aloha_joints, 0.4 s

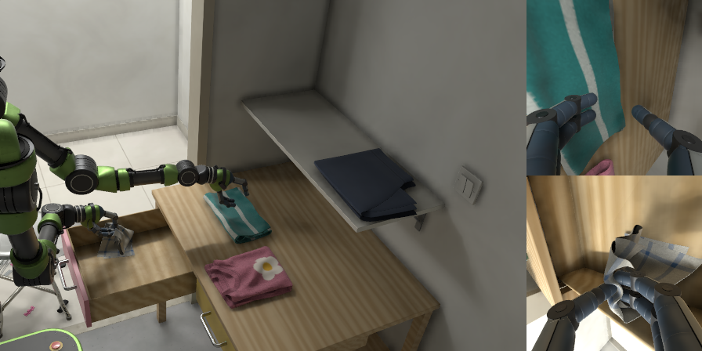R joints -72 11 70 94 70 98, 417 200 715, 68 1 -74, -74 -1 -68, 0, tips 0 -5 142, 12 8 144, -12 7 145. L joints -11 34 58 9 -12 169, 845 70 839, 62 -12 -77, 75 -20 63, 44, tips 0 31 145, 12 -30 147, -12 -30 147. Torso joints 547. Base. Camera 53 -1356 2104, 43 69 -58, 88 -46 10
[-0.192, 0.587, 1.011, 0.155, -0.216, 2.948, 0.35, 0.000, 0.031, 0.145, 0.012, -0.030, 0.147, -0.012, -0.030, 0.147, -1.263, 0.186, 1.214, 1.648, 1.229, 1.709, 0.00, 0.000, -0.005, 0.142, 0.012, 0.008, 0.144, -0.012, 0.007, 0.145, 0.547, 0.000, 0.000, 0.000]

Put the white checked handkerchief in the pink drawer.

[-0.192, 0.587, 1.011, 0.155, -0.216, 2.948, 0.35, 0.000, 0.031, 0.145, 0.012, -0.029, 0.147, -0.012, -0.030, 0.147, -1.250, 0.231, 1.105, 1.614, 1.224, 1.781, 0.00, 0.000, 0.011, 0.133, 0.012, -0.004, 0.139, -0.012, -0.008, 0.138, 0.547, 0.000, 0.000, 0.000]
